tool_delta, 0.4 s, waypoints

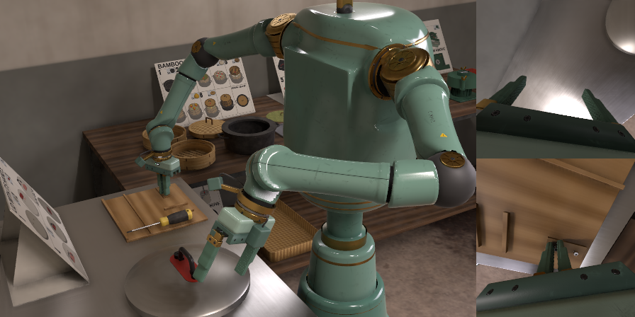R -274 886 1723, -2 100 0, -83 -1 56, 8. L -50 614 874, -45 88 -14, 58 41 71, 110. Base. Camera 913, -1 41 91, 100 3 0

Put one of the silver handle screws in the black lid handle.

R500500478500499500499 L500501500 B500500500
